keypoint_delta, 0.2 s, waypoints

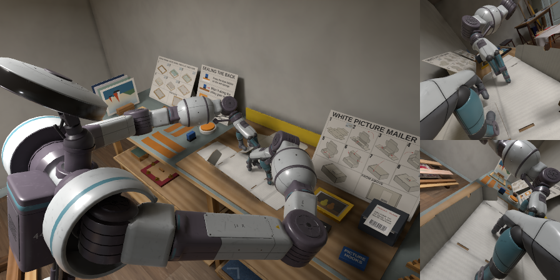R 144 909 1018, 0 100 1, -63 -1 78, 71, tips 24 -5 153, 22 119 154, 8 54 93. L 119 899 1177, 14 98 -15, -66 20 72, 21, tips 25 -30 134, 25 -87 135, 8 -55 93. Base. Camera 938, -5 57 82, 100 9 0

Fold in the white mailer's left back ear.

R502524497482504521502496498t501522502i499498500m500500500 L481473527497501501503499495t499501501i500500501m500500501 B500500500
